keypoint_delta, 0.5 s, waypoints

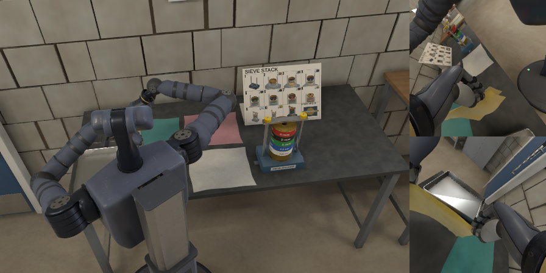R -348 1111 1256, -2 100 -1, -99 -2 -11, 0, tips 16 37 124, 23 52 125, 6 49 124, -10 43 56, -22 41 51. L -322 1111 1060, 3 100 1, -99 3 -12, 0, tips 16 -33 124, 23 -45 124, 5 -44 124, -10 -42 56, -22 -42 51. Base. Camera 1324, -2 69 72, 100 3 0

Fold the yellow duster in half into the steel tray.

R431493519502499501502500501t502520492i497489495m499492495r500500500l501499501 L437493519499501499499501499t501477491i497508497m500507495r500501501l501501501 B500500500
